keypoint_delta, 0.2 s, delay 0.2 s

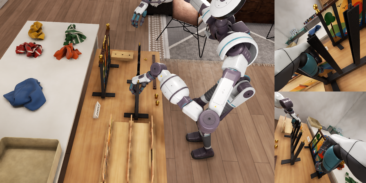R 51 1017 1893, -11 99 -13, -65 -17 -74, 41, tips 21 27 153, 30 88 155, 6 88 154. L 51 1235 1351, -4 100 -1, 100 4 -3, 3, tips 22 -46 153, 30 -68 154, 6 -69 154. Base. Camera 1453, 3 67 74, 100 -4 0

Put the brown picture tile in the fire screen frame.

R500500500503501504497500497t500500500i500500500m500500501 L500576500494500500503501500t502483494i499511496m500505498 B500500500
